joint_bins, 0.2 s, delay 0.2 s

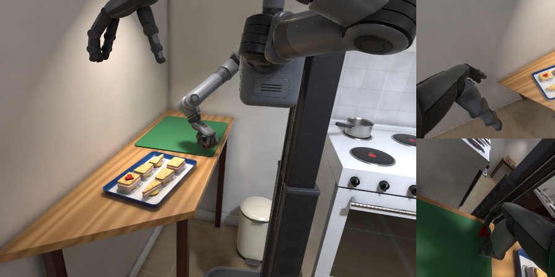R joints 8 71 -53 119 85 -78 -116, 246 -278 31, -1 1 -100, -91 43 1, 12, tips 17 26 108, 26 65 109, 6 44 68, -13 41 60. L joints 99 144 -78 129 -69 70 -172, 361 364 524, -1 0 -100, -100 0 1, 96, tips 17 13 122, 29 -106 123, 6 -107 125, -18 -107 121. Torso joints 872. Base. Camera 159 932 603, 6 -92 -40, -100 -9 5

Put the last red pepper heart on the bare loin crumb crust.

128 128 128 128 128 128 128 0 128 128 128 128 128 128 128 128 128 128 128 128 128 128 128 128 128 128 128 255 128 128 128 128 128 128 128 128 128 128 128 128 128 128 128 128
